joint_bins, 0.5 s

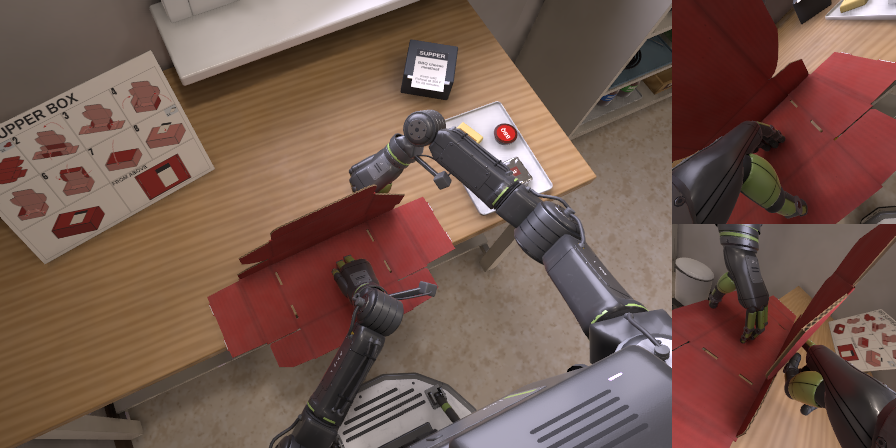R joints 52 19 -44 53 85 -80 -80, 546 -103 847, 0 9 -100, -8 99 9, 0, tips 29 83 80, 27 143 98, 6 40 64, -10 38 59, -13 28 93. L joints 15 6 -52 105 -9 -86 45, 390 -17 799, -5 1 -100, -99 11 5, 87, tips 15 5 124, 21 -98 125, 4 -96 125, -13 -99 121, -28 -99 105. Torso joints 464. Base. Camera 148 166 1885, 34 -17 -92, -42 -91 1

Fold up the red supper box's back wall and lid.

129 129 117 145 116 121 140 1 128 128 128 128 130 126 128 128 128 128 128 128 128 128 128 128 128 128 128 128 128 128 247 128 128 128 128 128 128 128 126 128 128 128 128 128 128 128 128 128 128 128
